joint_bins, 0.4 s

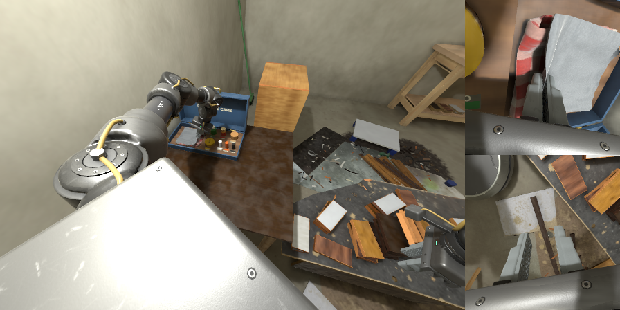R joints 108 33 -113 121 -71 6 -94, 452 -231 213, 0 -1 -100, 100 0 0, 29. L joints 81 51 -121 51 -69 -2 -55, 462 684 42, -20 36 -91, -45 79 41, 3. Torso joints 793. Head 44 50. Camera 106 54 685, 46 45 -77, 69 -72 0

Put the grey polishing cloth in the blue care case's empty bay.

128 128 128 128 128 128 128 68 129 132 131 129 131 134 124 39 128 128 128
